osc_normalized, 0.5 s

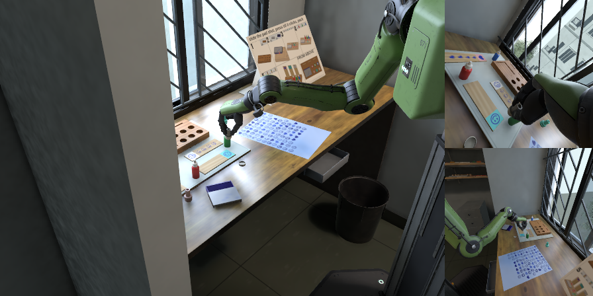R 499 -361 852, 10 -16 -98, 91 -40 15, 4, tips 15 35 124, 24 56 126, 6 53 125, -10 43 55. Base. Camera 546 762 1552, -2 -82 -57, -100 3 -2

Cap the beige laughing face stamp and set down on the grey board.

[-0.220, 0.265, -0.228, 0.099, 0.105, 0.068, 1.00, -0.002, -0.006, 0.006, 0.000, 0.000, 0.000, -0.002, -0.009, -0.001, 0.000, 0.000, 0.000, 0.000, 0.000, 0.000]
